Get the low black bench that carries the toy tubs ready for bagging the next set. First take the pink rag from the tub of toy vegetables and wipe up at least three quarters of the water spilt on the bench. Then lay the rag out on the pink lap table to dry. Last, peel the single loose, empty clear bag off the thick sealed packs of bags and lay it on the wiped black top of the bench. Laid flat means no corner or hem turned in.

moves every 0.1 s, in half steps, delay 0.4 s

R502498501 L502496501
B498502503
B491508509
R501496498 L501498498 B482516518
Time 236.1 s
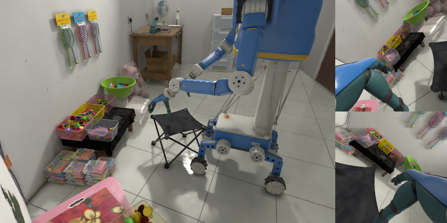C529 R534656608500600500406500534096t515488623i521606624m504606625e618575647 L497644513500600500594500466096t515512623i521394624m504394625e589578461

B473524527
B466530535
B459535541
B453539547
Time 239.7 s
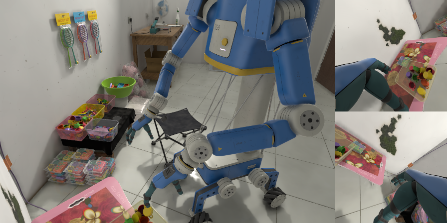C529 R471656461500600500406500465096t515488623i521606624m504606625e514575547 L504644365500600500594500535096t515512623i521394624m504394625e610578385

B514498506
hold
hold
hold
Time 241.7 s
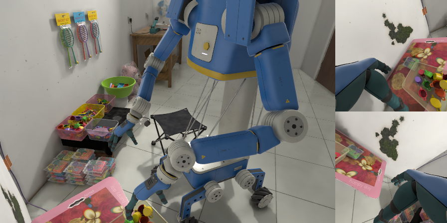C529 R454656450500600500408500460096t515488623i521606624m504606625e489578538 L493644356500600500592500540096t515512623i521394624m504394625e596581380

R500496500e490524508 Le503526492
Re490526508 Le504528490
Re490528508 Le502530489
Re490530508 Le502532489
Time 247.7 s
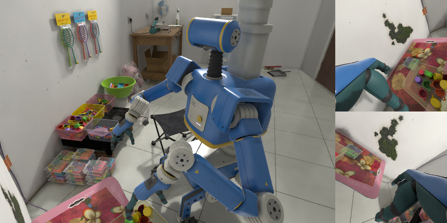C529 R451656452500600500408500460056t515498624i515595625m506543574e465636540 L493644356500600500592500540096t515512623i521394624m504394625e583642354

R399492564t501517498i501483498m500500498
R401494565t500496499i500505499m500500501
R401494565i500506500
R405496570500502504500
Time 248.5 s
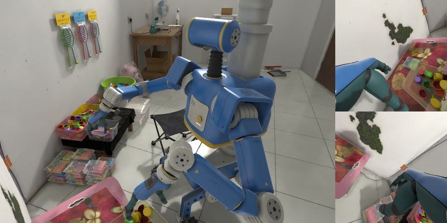C529 R413655476500600500408500460037t515511624i516582625m506543574e469626560 L493644356500600500592500540096t515512623i521394624m504394625e583642354

R452516604496522533500e552502556
R453516603496522533500
R454518601496524533500
R453516603494524532500
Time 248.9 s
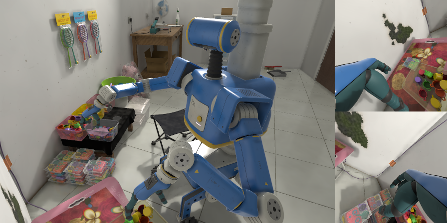C529 R397657494488599499406488469040t515509624i515584625m506543574e473623568 L493644356500600500592500540096t515512623i521394624m504394625e583642354

R452518604494524532500
R452518604495522535500
R454520601495522535500
R458530594495522530500e530560481
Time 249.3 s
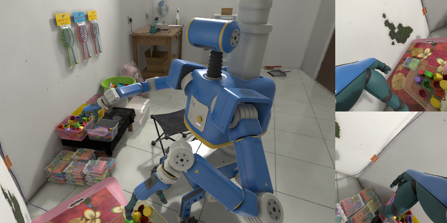C529 R386660514466594499407467485040t515509624i515584625m506543574e483625578 L493643356500600500592500540096t515512623i521394624m504394625e582642354

R464548577497518524500
R476568551498512518500
R490584524
R497580508
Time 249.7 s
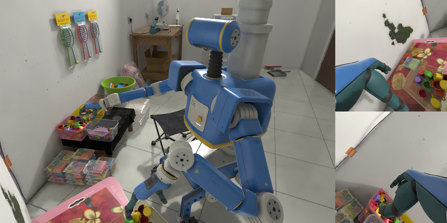C529 R374665537445583502417445502040t515509624i515584625m506543574e494636578 L493643356500600500592500540096t515512623i521394624m504394625e582642354

R500560500502502501500
R500534500 L502498501
R500514500
hold
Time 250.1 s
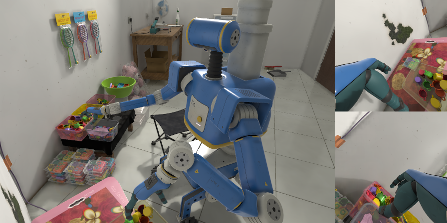C529 R371679544439579505421439507040t515509624i515584625m506543574e497646572 L493643356500600500592500540096t515512623i521394624m504394625e582642354

hold
hold
hold
hold
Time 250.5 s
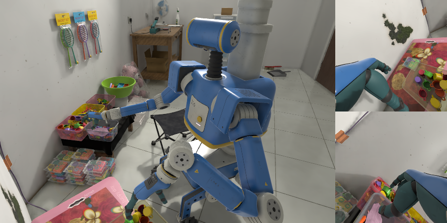C529 R371686544439579506422438507040t515509624i515584625m506543574e498652567 L493644356500600500592500540096t515512623i521394624m504394625e582642354

R503492499
hold
R502494501
hold
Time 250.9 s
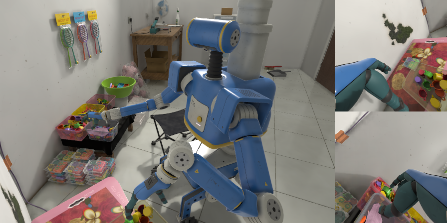C529 R371686544439579506422438507040t515509624i515584625m506543574e498652567 L493644356500600500592500540096t515512623i521394624m504394625e582642354

hold
hold
R498510499
R494526499e493508484
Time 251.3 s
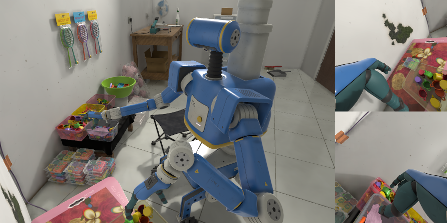C529 R371685544439579506422438507040t515509624i515584625m506543574e498651567 L493644356500600500592500540096t515512623i521394624m504394625e582642354

R491534499
R491532499
R488522500
R483510501
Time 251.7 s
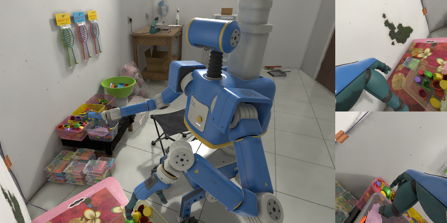C529 R370687544439579506422438507040t515509624i515584625m506543574e498652566 L493644356500600500592500540096t515512623i521394624m504394625e582642354

R479498503
R479496503
R487494502
hold
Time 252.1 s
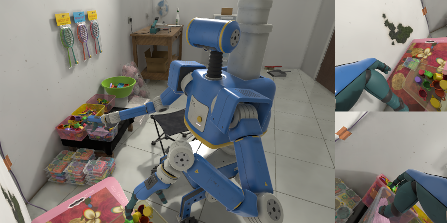C529 R368693544439579506421438507040t515509624i515584625m506543574e496654562 L493644356500600500592500540096t515512623i521394624m504394625e582642354

hold
hold
hold
hold
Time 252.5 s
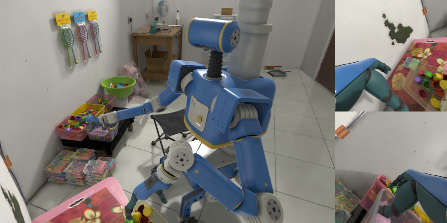C529 R365693545439579506422438507040t515509624i515584625m506543574e493653559 L493644356500600500592500540096t515512623i521394624m504394625e582642354

hold
hold
hold
hold
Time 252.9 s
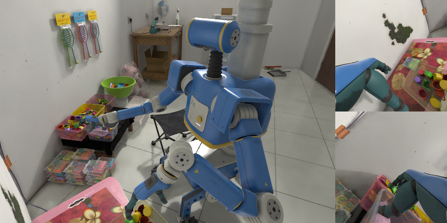C529 R365693545439579506422438507040t515509624i515584625m506543574e493653560 L493644356500600500592500540096t515512623i521394624m504394625e582642354

R500494500t500507500i500495500
R500492500
R502488501i500495500
R503488499t500504500i500495500
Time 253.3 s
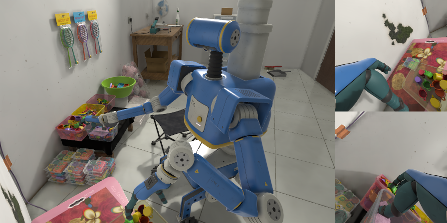C529 R365693545439579506422438507040t515509624i515584625m506543574e493653560 L493644356500600500592500540096t515512623i521394624m504394625e582642354

R503488499t500504500i500495500
R503490499i499495500
R502490501t500504500i499495500
R500490500i500495500
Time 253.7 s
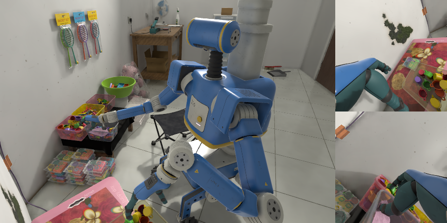C529 R365691545439579506422438507030t515515624i515578626m506543574e493653561 L493644356500600500592500540096t515512623i521394624m504394625e582642354

R500488500t500504500i500494500
R501488498i500494500
R502488501t501504500i500494500
R502490501t500504500i500494500
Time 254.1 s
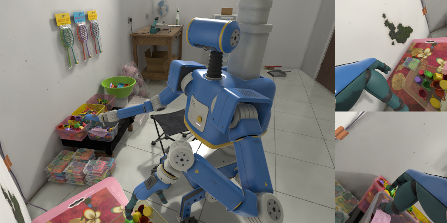C529 R365690545439579506422438507025t515518624i515573626m506543574e493652561 L493644356500600500592500540096t515512623i521394624m504394625e582642354

R502488501t500499500i500494500
R501488498i500494500
R501488498i501494500
R503490499i501493500
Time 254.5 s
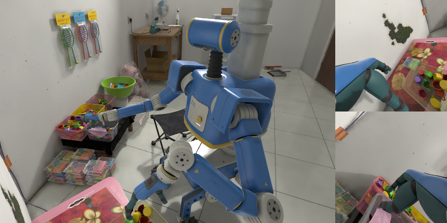C529 R365689545439579506422438507019t515521624i515566626m506543574e493652563 L493644356500600500592500540096t515512623i521394624m504394625e582642354

R504494500i501493500
R504498500i501493499
R504500500i501493499
R507500500t501505500i501496499
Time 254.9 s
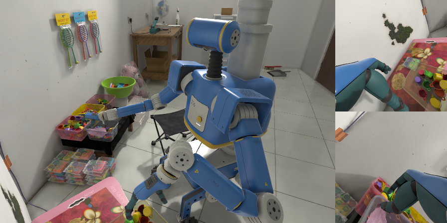C529 R365687544439579506422438507016t514520624i516559626m506543574e493651564 L493644356500600500592500540096t515512623i521394624m504394625e582642354

R507500500t501510499i501494498m500500498
R504500500t501507500i500501500m500500501
R503500499t500506500m500500501
Rt499504500i499503501m500500501
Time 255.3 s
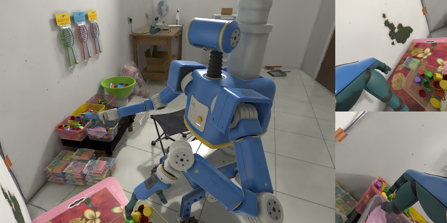C529 R366687544439579506422438507011t515521624i517550625m506543574e494651564 L493644356500600500592500540096t515512623i521394624m504394625e582642354

Rt500505500
Rt500505500
Rt500505500
Rt500505500
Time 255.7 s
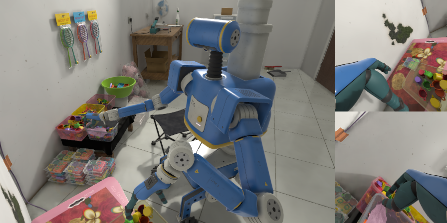C529 R367688544439579506422438507003t515529624i517551625m506543574e494652564 L493644356500600500592500540096t515512623i521394624m504394625e582642354

Rt500504500
Rt500501500
Rt501504499i501496499m500500499
Rt501505498i501494498m500500497
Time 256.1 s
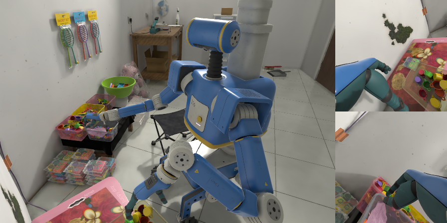C529 R367688544439579506422438507000t515535624i517551625m506543574e494652564 L493644356500600500592500540096t515512623i521394624m504394625e582642354

Rt500506498i501494498
Rt500504499i500497499m500500497
Rt500503500i500499500m500500497
Rm500500497
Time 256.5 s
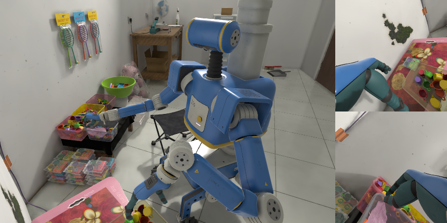C529 R367688544439579506422438507000t515536624i517549625m506543574e494652564 L493644356500600500592500540096t515512623i521394624m504394625e582642354

Rt501504499i501496499
Rt501505499
hold
Rt500505499
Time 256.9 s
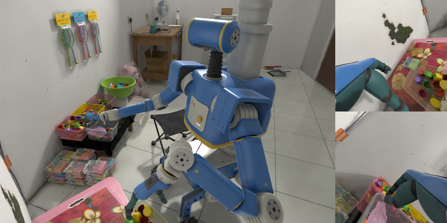C529 R367688544439579506422438507000t515537624i517549625m506544570e494652564 L493644356500600500592500540096t515512623i521394624m504394625e582642354

hold
hold
hold
hold
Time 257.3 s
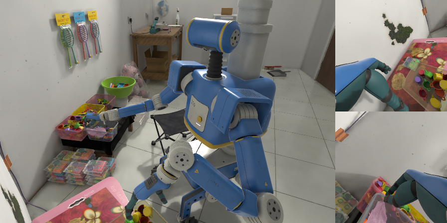C529 R367688544439579506422438507000t515537624i518548625m506543568e494652564 L493644356500600500592500540096t515512623i521394624m504394625e582642354

hold
hold
hold
hold
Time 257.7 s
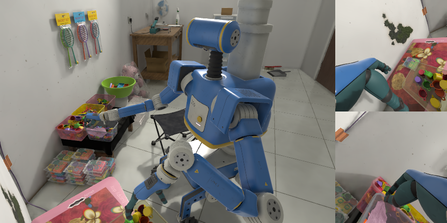C529 R367688544439579506422438507000t515537624i518549625m506543568e494652564 L493644356500600500592500540096t515512623i521394624m504394625e582642354

hold
hold
hold
Rt500504499
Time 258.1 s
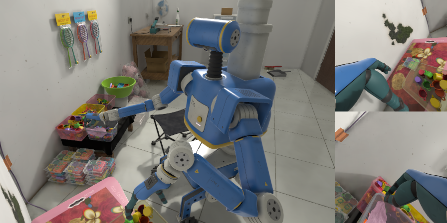C529 R367688544439579506422438507000t515537624i518549625m506543568e494652564 L493644356500600500592500540096t515512623i521394624m504394625e582642354

hold
Ri500497499
hold
hold
